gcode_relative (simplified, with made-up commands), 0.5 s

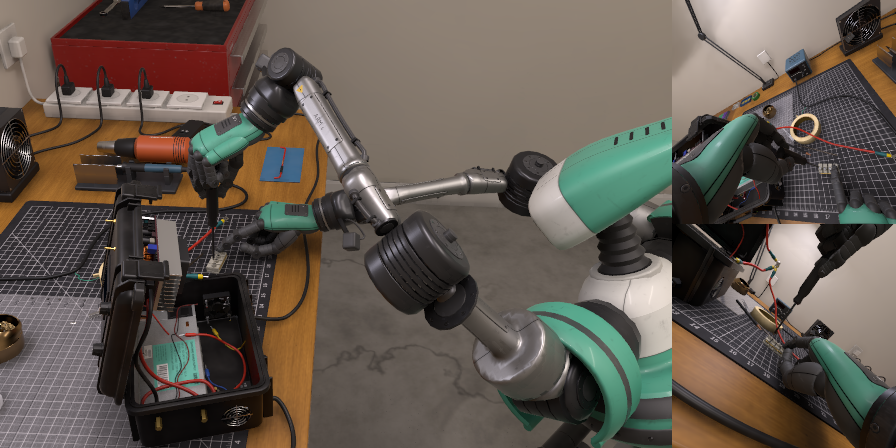R 665 334 -7, 35 39 -85, 56 64 52, 0, tips 33 78 94, 29 110 121, 5 40 64, -10 37 59, -22 37 55. L 657 409 165, 7 7 -100, -43 -90 -9, 2, tips 16 -37 124, 16 -63 125, 7 -45 63, -10 -42 56, -22 -42 51. Camera -68 869 685, 58 -58 -56, -69 -72 3

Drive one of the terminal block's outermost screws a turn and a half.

T1 G91 G1 X0.0 Y0.1 Z0.0
T1 M100 (index) -0.1 -0.3 0.0
T2 G91 G1 X-0.1 Y0.2 Z-9.1 A0.0 B0.0 C0.0 S0.0
